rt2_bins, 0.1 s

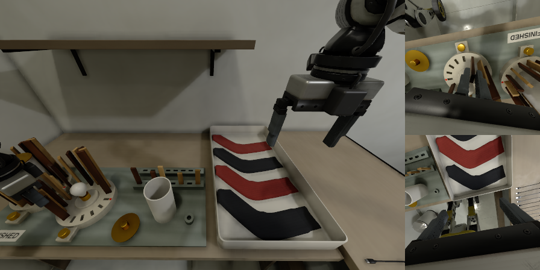R 353 -197 375, 0 0 -100, 0 -100 0, 110. L 328 478 162, 0 0 -100, 37 93 0, 13. Base. Camera 128 2 544, 82 2 -58, 2 -100 0

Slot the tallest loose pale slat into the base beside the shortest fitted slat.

0 128 128 128 128 128 128 0 129 126 138 128 128 128 225 128 128 128
